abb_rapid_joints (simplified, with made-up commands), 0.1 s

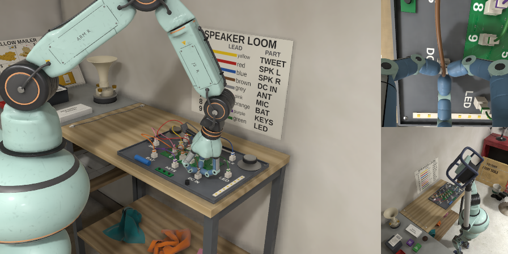R joints 43 43 106 27 41 -42, 350 -263 32, 4 29 -96, 91 -40 -9, 10, tips 0 -15 133, 10 7 133, -10 6 131. Torso joints 306. Base. Camera -412 -900 603, 69 61 -39, 67 -74 2
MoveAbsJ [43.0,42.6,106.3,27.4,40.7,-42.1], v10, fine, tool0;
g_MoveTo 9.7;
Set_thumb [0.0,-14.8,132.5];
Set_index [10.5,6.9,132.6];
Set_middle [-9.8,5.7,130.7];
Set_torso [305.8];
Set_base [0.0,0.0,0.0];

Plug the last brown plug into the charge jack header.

MoveAbsJ [43.0,42.7,106.3,27.4,40.7,-42.1], v10, fine, tool0;
g_MoveTo 0.0;
Set_thumb [0.0,-10.8,130.5];
Set_index [6.5,1.9,129.6];
Set_middle [-8.8,4.7,129.7];
Set_base [0.0,0.1,0.0];
